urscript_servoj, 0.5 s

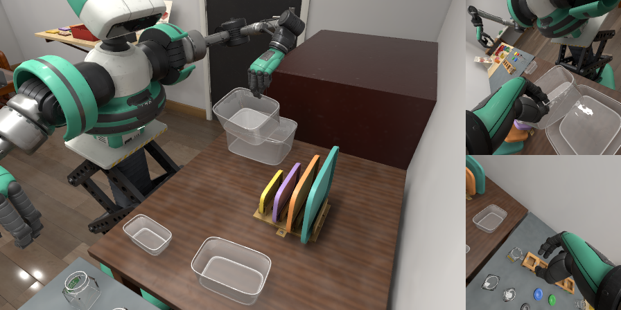R joints 3 67 59 118 81 -109 8, 354 -470 1115, 1 0 -100, 100 0 1, 24, tips 15 27 124, 24 66 125, 6 66 125, -10 40 66, -21 39 59. L joints 110 75 -84 109 134 -94 -71, 379 247 1046, 0 0 -100, 38 92 0, 0, tips 14 -41 123, 22 -54 125, 4 -53 125, -10 -43 56, -22 -42 50. Torso joints 216. Base. Camera 740 -557 1427, -40 71 -58, 87 49 0
servoj([0.0488, 1.1659, 1.0304, 2.0613, 1.4066, -1.8943, 0.1399]) # right
rq_move(192) # right
set_thumb([0.015, 0.027, 0.124]) # right
set_index([0.024, 0.066, 0.125]) # right
set_middle([0.006, 0.066, 0.125]) # right
set_ring([-0.010, 0.040, 0.066]) # right
set_little([-0.021, 0.039, 0.059]) # right
servoj([1.9242, 1.3106, -1.4720, 1.9005, 2.3450, -1.6444, -1.2466]) # left
rq_move(255) # left
set_thumb([0.014, -0.041, 0.123]) # left
set_index([0.022, -0.054, 0.125]) # left
set_middle([0.004, -0.053, 0.125]) # left
set_ring([-0.010, -0.043, 0.056]) # left
set_little([-0.022, -0.042, 0.050]) # left
set_torso([0.216])
set_base([0.000, 0.000, 0.0000])

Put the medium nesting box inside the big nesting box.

servoj([0.0482, 1.1661, 1.0298, 2.0607, 1.4054, -1.8936, 0.1389]) # right
set_index([0.024, 0.065, 0.125]) # right
servoj([1.8990, 1.5660, -1.4241, 1.8578, 2.2887, -1.6736, -1.1960]) # left
set_thumb([0.016, -0.063, 0.113]) # left
set_index([0.020, -0.040, 0.120]) # left
set_middle([0.005, -0.039, 0.118]) # left
